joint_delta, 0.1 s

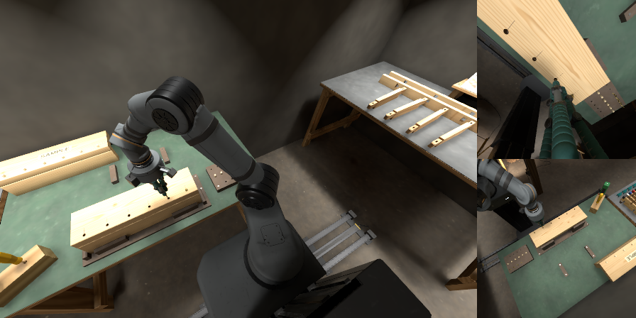R joints 15 -60 33 103 -14 52 -59, 473 221 201, 0 0 -100, 100 0 0, 8. Torso joints 859. Base. Camera 6 132 867, 55 -30 -78, -48 -88 0

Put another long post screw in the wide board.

R503496505506504487505492
